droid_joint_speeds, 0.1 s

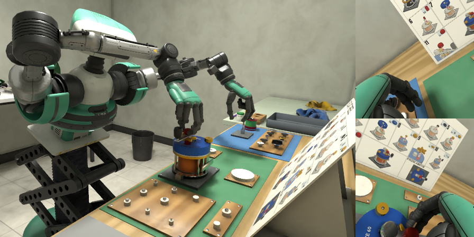R joints 152 27 -110 103 87 -82 92, 590 -59 143, 0 1 -100, 94 -35 -1, 13, tips 6 33 122, 25 61 124, 7 62 124, -10 41 57, -21 41 52. L joints 139 58 -101 103 77 -74 53, 637 235 131, 0 0 -100, -100 -9 0, 29, tips 15 -24 124, 24 -69 125, 6 -69 125, -10 -40 66, -22 -40 59. Torso joints 70. Base. Camera 923 -682 356, -49 83 -25, 85 52 5

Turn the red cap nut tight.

[0.07, -0.28, -0.09, -0.26, 0.21, -0.31, 0.47, 1.00, 0.017, 0.006, 0.001, 0.000, 0.000, 0.000, 0.000, 0.000, 0.000, -0.009, 0.008, -0.006, 0.000, 0.000, 0.000, 0.02, 0.00, 0.01, -0.01, 0.01, -0.02, -0.01, 0.69, 0.000, 0.000, 0.000, 0.000, 0.000, 0.000, 0.000, 0.000, 0.000, 0.000, 0.000, 0.000, 0.000, 0.000, 0.000, -0.007, 0.000, 0.000, 0.00]
